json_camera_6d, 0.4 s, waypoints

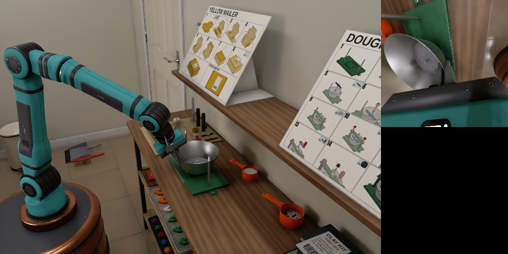R -41 133 1179, 36 75 56, -83 53 -18, 4. Base. Camera 722, -2 -89 -45
{"arm": {"position": [-0.041, 0.133, 1.179], "rotation": [0.431, 0.399, -0.809, -0.828, 0.531, -0.180], "gripper": 0.004}, "base": [0.000, 0.000, 0.000]}

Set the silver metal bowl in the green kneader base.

{"arm": {"position": [-0.044, 0.127, 1.187], "rotation": [0.323, 0.422, -0.847, -0.868, 0.490, -0.087], "gripper": 0.000}, "base": [0.000, 0.000, 0.000]}
